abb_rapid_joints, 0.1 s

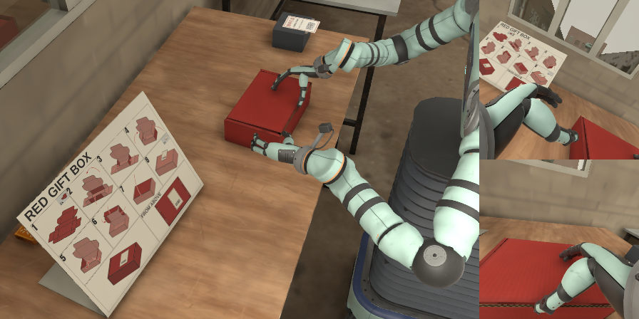R joints 44 22 -41 110 35 -101 130, 539 -22 98, 29 50 -82, 87 -49 2, 81, tips 12 -9 103, 18 89 104, 4 91 105. L joints 15 66 -21 123 18 -30 141, 519 229 170, 46 -83 -31, -87 -49 1, 56, tips 12 -5 105, 18 -74 105, 4 -74 106. Torso joints 219. Base. Camera 304 1119 1033, 22 -66 -72, -95 -32 0
T_ROB_R: MoveAbsJ [43.8,22.0,-40.5,109.8,34.7,-101.1,129.9], vmax, fine, tool0;
T_ROB_R: g_MoveTo 80.6;
T_ROB_R: Set_thumb [12.4,-9.0,102.8];
T_ROB_R: Set_index [18.2,88.8,104.0];
T_ROB_R: Set_middle [4.3,90.6,104.9];
T_ROB_L: MoveAbsJ [15.3,65.9,-21.4,123.2,18.3,-30.4,140.9], vmax, fine, tool0;
T_ROB_L: g_MoveTo 56.4;
T_ROB_L: Set_thumb [12.4,-4.8,104.5];
T_ROB_L: Set_index [18.0,-73.7,105.5];
T_ROB_L: Set_middle [3.9,-73.8,105.6];
Set_torso [219.5];
Set_base [0.0,0.0,0.0];

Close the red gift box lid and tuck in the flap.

T_ROB_R: MoveAbsJ [44.6,21.9,-39.7,108.5,38.9,-102.6,130.2], vmax, fine, tool0;
T_ROB_R: Set_thumb [13.1,-10.1,102.8];
T_ROB_R: Set_index [18.1,88.6,104.0];
T_ROB_R: Set_middle [2.0,85.1,105.9];
T_ROB_L: MoveAbsJ [15.4,65.9,-21.4,123.2,18.3,-30.5,140.9], vmax, fine, tool0;
T_ROB_L: g_MoveTo 57.0;
T_ROB_L: Set_thumb [11.9,-4.0,104.8];
T_ROB_L: Set_index [18.0,-73.8,105.5];
T_ROB_L: Set_middle [3.9,-74.2,105.9];
Set_base [0.0,0.1,0.0];
